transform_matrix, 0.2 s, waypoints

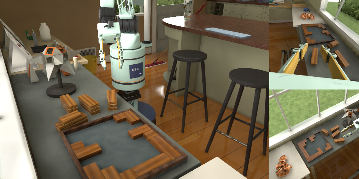R 596 -427 207, 74 -31 -60, -38 -92 0, 65. Base. Camera 1561 -887 581, -77 47 -44, 53 85 -2
matrix: 0.557 -0.384 0.736 0.596 -0.233 -0.923 -0.306 -0.427 0.797 -0.001 -0.604 0.207; gripper: 0.065
base: 0.000 0.000 0.000

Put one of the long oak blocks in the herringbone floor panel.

matrix: 0.558 -0.385 0.735 0.596 -0.233 -0.923 -0.306 -0.427 0.796 -0.001 -0.605 0.178
base: -0.001 0.000 0.000
